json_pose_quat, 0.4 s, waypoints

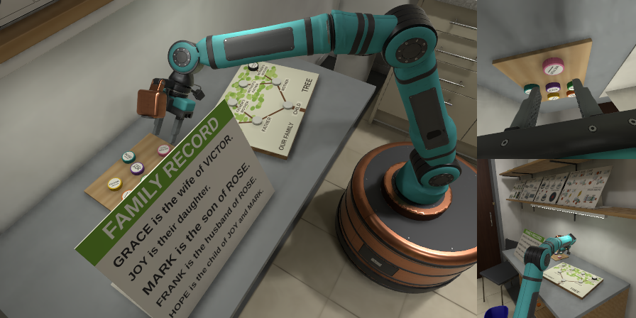R 989 61 70, 37 52 -77, -82 58 0, 49. Base. Camera 782 695 763, 0 -61 -79, -100 3 -2
{"arm": {"position": [0.989, 0.061, 0.070], "rotation": [0.301, -0.432, 0.836, 0.155], "gripper": 0.049}, "base": [0.000, 0.000, 0.000]}

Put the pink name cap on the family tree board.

{"arm": {"position": [0.998, 0.074, 0.037], "rotation": [0.299, -0.443, 0.830, 0.160]}}
